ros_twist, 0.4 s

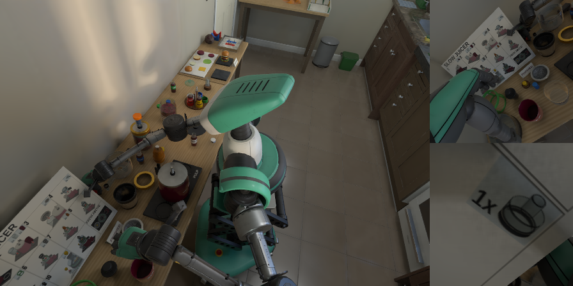R 683 85 17, 0 0 -100, 98 -22 0, 24, tips 15 25 125, 24 64 126, 6 64 126, -10 40 66, -22 39 59. L 345 391 283, 0 0 -100, -94 34 0, 96, tips 15 12 123, 21 -106 124, 4 -106 125, -13 -107 122, -28 -104 102. Base. Camera 165 607 996, 0 -66 -75, -100 -6 6

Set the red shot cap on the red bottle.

right_twist: {linear: {x: -0.002, y: -0.001, z: 0.023}, angular: {x: 0.00, y: 0.00, z: 0.00}}
right_gripper: {position: 0.008}
right_thumb: {thumb_x: 0.001, thumb_y: 0.018, thumb_z: -0.005}
right_index: {index_x: -0.001, index_y: -0.013, index_z: -0.002}
right_middle: {middle_x: -0.002, middle_y: -0.012, middle_z: -0.003}
right_ring: {ring_x: 0.000, ring_y: 0.000, ring_z: -0.013}
right_little: {little_x: 0.002, little_y: 0.000, little_z: -0.005}
left_twist: {linear: {x: 0.000, y: 0.000, z: 0.000}, angular: {x: 0.00, y: 0.00, z: 0.00}}
left_gripper: {position: 0.096}
left_thumb: {thumb_x: 0.000, thumb_y: 0.000, thumb_z: 0.000}
left_index: {index_x: 0.000, index_y: 0.000, index_z: 0.000}
left_middle: {middle_x: 0.000, middle_y: 0.000, middle_z: 0.000}
left_ring: {ring_x: 0.000, ring_y: 0.000, ring_z: 0.000}
left_little: {little_x: 0.000, little_y: 0.000, little_z: 0.000}
cmd_vel: {linear: {x: 0.000, y: 0.000}, angular: {z: 0.000}}
